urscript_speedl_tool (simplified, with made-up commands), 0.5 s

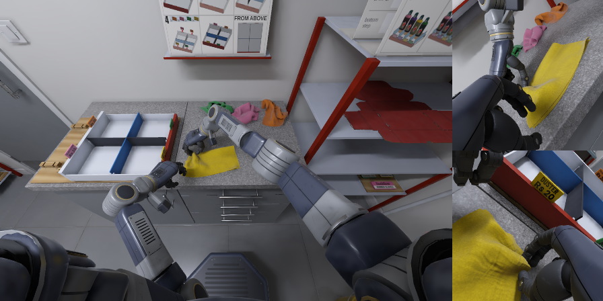R -140 620 469, -1 100 0, -100 -1 -5, 14, tips 17 41 119, 23 70 124, 6 70 123, -10 40 63, -21 39 56. L -183 578 312, 13 95 28, -42 31 -86, 30, tips 14 -25 125, 24 -69 125, 6 -69 126, -10 -40 66, -22 -39 60. Base. Head 0 52. Camera 635, 0 79 61, 100 0 0

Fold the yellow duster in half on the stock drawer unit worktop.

right: speedl(in_tool([0.000, 0.000, 0.000, 0.00, 0.00, 0.00]), a=5)
right: rq_move(200)
right: set_thumb([-0.003, -0.018, 0.008])
right: set_index([0.000, 0.000, 0.002])
right: set_middle([0.000, -0.002, 0.002])
right: set_ring([0.000, 0.001, -0.006])
right: set_little([-0.001, 0.000, -0.005])
left: speedl(in_tool([0.000, 0.000, 0.000, 0.00, 0.00, 0.00]), a=5)
left: rq_move(176)
left: set_thumb([0.000, 0.000, 0.000])
left: set_index([0.000, 0.000, 0.000])
left: set_middle([0.000, 0.000, 0.000])
left: set_ring([0.000, 0.000, 0.000])
left: set_little([0.000, 0.000, 0.000])
set_base([0.000, 0.000, 0.000])
set_head([0.00, 0.00])
